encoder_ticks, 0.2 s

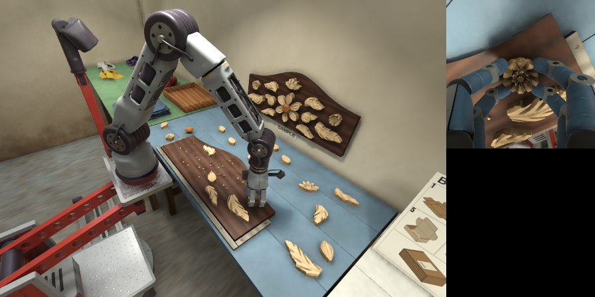R joints 54 30 113 1 36 71, 606 -407 50, 2 -1 -100, -58 -81 -1, 29, tips 19 -23 146, 18 23 146, -18 21 146, -18 -21 146. Torso joints 348. Base. Camera 203 -753 669, 47 64 -60, 81 -58 1
2659,2386,3336,2060,2460,2855,29,19,-23,146,18,23,146,-18,21,146,-18,-21,146,348,0,0,2048

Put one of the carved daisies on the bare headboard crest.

2657,2393,3333,2052,2459,2864,15,18,-14,144,18,11,142,-18,9,143,-18,-8,142,348,0,0,2048
